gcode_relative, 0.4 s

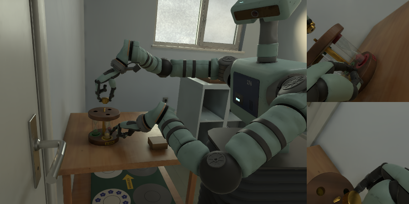R 624 -38 157, 0 0 -100, 95 33 0, 12, tips 13 22 104, 13 55 105, 5 38 53. L 554 4 5, 29 -11 -95, -89 34 -31, 0, tips 27 -65 80, 24 -96 100, 4 -34 54. Base. Camera 526 727 384, -10 -95 -29, -99 9 8

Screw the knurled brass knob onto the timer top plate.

T1 G91 G1 X-0.5 Y11.3 Z-4.3 A0.0 B0.0 C0.0 S0.0
T2 G91 G1 X0.3 Y0.2 Z-7.8
T2 M100 (index) 0.3 3.2 0.3
